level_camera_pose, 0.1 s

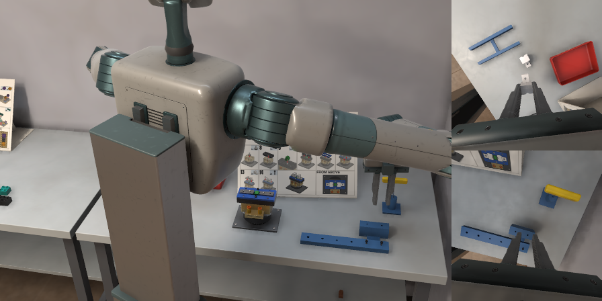R 439 1043 1381, 1 100 0, 100 -1 -8, 28. L -168 1049 1560, 0 100 0, 50 0 87, 27. Base. Camera 2019, -2 52 85, 100 4 0
R610761595501600500600499492028 L458762640500600500550500587027 B500500500

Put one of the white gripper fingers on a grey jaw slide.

R601766582500600500600500499028 L476758636500600500540500592000
